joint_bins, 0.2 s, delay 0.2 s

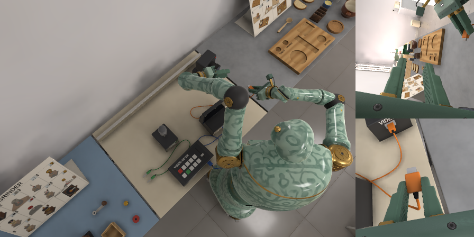R joints 92 21 -75 116 -152 88 29, 505 57 992, 49 50 -72, 66 -75 -7, 20. L joints 164 -2 139 110 -44 -136 5, 489 243 1186, 34 -92 -20, -7 19 -98, 26. Torso joints 244. Base. Camera -88 426 2129, 33 5 -94, 3 -100 -4

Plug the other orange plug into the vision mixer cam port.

128 128 128 127 128 127 127 0 127 128 128 127 128 128 128 60 128 117 133 128
